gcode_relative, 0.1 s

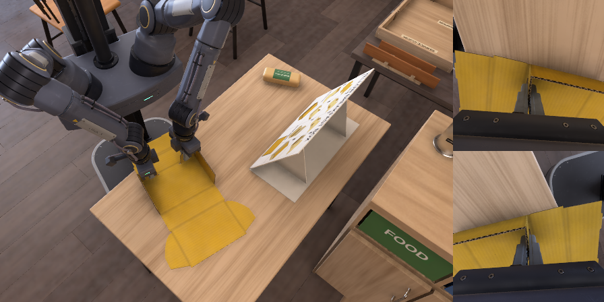R 410 -59 37, 0 8 -100, -99 16 1, 2. L 411 71 37, 0 -8 -100, 99 14 -1, 2. Base. Camera 1025 -155 1086, -45 29 -85, 54 84 0

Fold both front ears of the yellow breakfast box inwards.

T1 G91 G1 X5.6 Y-2.7 Z0.0 A-0.2 B0.6 C-9.8 S0.2
T2 G91 G1 X5.4 Y2.5 Z-0.5 A0.1 B0.7 C10.0 S0.0
